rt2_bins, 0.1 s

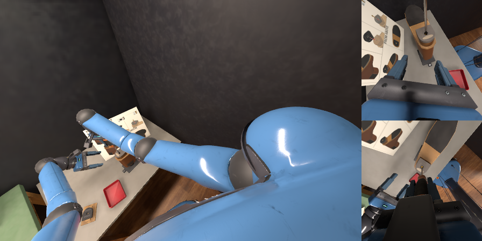R 617 130 366, 1 0 -100, -43 -90 0, 30. L 626 241 252, 9 -72 -69, -97 9 -22, 70. Base. Camera 96 -40 986, 56 -33 -76, -51 -86 0

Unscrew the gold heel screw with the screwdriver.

0 127 128 128 128 128 170 255 128 128 128 128 128 128 65 128 128 128
